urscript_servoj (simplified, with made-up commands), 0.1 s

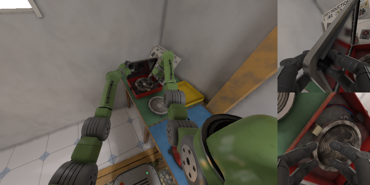R joints 23 43 38 33 69 -133 -13, 678 -357 125, 23 26 -94, 64 68 35, 21, tips 19 -18 147, 18 19 147, -18 19 146, -18 -18 146. L joints -23 37 38 32 45 -39 30, 792 -200 248, 72 -66 -19, -63 -51 -58, 3, tips 19 12 145, 18 -7 144, -18 -9 144, -18 11 145. Torso joints 603. Base. Head -20 46. Camera 111 -29 651, 66 -23 -72, -33 -94 0
right: servoj([0.3928, 0.7469, 0.6664, 0.5707, 1.2038, -2.3276, -0.2339])
right: rq_move(212)
right: set_thumb([0.019, -0.018, 0.147])
right: set_index([0.018, 0.019, 0.147])
right: set_middle([-0.018, 0.019, 0.146])
right: set_ring([-0.018, -0.018, 0.146])
left: servoj([-0.4098, 0.6443, 0.6614, 0.5628, 0.7903, -0.6852, 0.5154])
left: rq_move(249)
left: set_thumb([0.019, 0.012, 0.145])
left: set_index([0.018, -0.007, 0.144])
left: set_middle([-0.018, -0.009, 0.144])
left: set_ring([-0.018, 0.011, 0.145])
set_torso([0.603])
set_base([0.000, 0.000, 0.0000])
set_head([-0.3405, 0.7983])

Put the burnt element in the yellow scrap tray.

right: servoj([0.3965, 0.7762, 0.6119, 0.5704, 1.1742, -2.2866, -0.2716])
right: set_thumb([0.019, -0.019, 0.147])
right: set_index([0.018, 0.018, 0.147])
left: servoj([-0.4123, 0.6418, 0.6598, 0.5653, 0.7826, -0.6693, 0.5151])
left: rq_move(255)
left: set_thumb([0.019, 0.000, 0.140])
left: set_index([0.018, 0.011, 0.134])
left: set_middle([-0.018, 0.014, 0.131])
left: set_ring([-0.018, -0.010, 0.134])
set_head([-0.3388, 0.7985])
